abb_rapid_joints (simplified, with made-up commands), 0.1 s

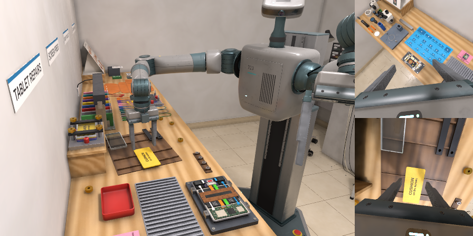R joints 85 42 -90 106 -95 88 -15, 587 -215 811, 0 0 -100, -98 19 0, 82. L joints -12 123 19 108 -84 70 -117, 576 540 1103, 41 25 -88, 52 -85 0, 128. Torso joints 605. Base. Camera 1042 697 1361, -53 -76 -39, -82 57 1
T_ROB_R: MoveAbsJ [84.7,42.3,-90.1,106.2,-94.9,87.6,-15.3], v10, fine, tool0;
T_ROB_R: g_MoveTo 82.0;
T_ROB_L: MoveAbsJ [-12.2,122.7,19.0,108.1,-83.8,69.6,-117.2], v10, fine, tool0;
T_ROB_L: g_MoveTo 128.0;
Set_torso [604.8];
Set_base [0.0,0.0,0.0];

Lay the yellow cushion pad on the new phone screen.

T_ROB_R: MoveAbsJ [83.4,42.3,-90.6,106.0,-96.2,86.6,-15.4], v60, fine, tool0;
Set_base [-0.1,-0.1,0.0];
